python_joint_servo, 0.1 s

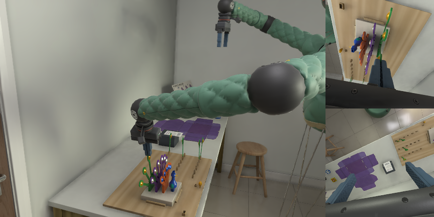R joints 115 42 -90 116 -67 97 -105, 633 -107 663, 0 0 -100, 0 100 0, 110. L joints 80 75 -99 97 101 -63 -62, 711 546 232, 5 -30 -95, 98 19 -1, 2. Torso joints 858. Camera 198 1366 688, 46 -84 -26, -87 -49 3
right.servo_j([1.999, 0.738, -1.574, 2.019, -1.166, 1.685, -1.837])
right.gripper.move(0.110)
left.servo_j([1.399, 1.316, -1.722, 1.700, 1.770, -1.099, -1.088])
left.gripper.move(0.002)
torso.move(0.858)

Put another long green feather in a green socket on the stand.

left.servo_j([1.383, 1.306, -1.724, 1.693, 1.765, -1.080, -1.087])
left.gripper.move(0.000)
